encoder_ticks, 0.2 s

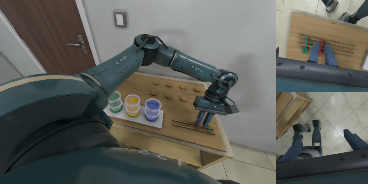R joints 155 64 -113 121 -47 107 -122, 281 -265 337, 0 0 -100, 0 -100 0, 110. L joints 97 15 -110 78 -60 75 85, 454 17 60, -28 -15 -95, -50 87 1, 16. Torso joints 353. Base. Head 45 43. Camera 88 59 466, 52 52 -68, 71 -71 0
3817,2773,763,3429,1512,3266,665,110,3148,2219,800,2938,1360,2901,3018,16,353,0,0,2048,2561,2538

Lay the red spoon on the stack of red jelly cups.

3817,2773,763,3429,1511,3266,665,110,3137,2216,795,2939,1352,2888,3018,16,353,0,0,2048,2560,2538
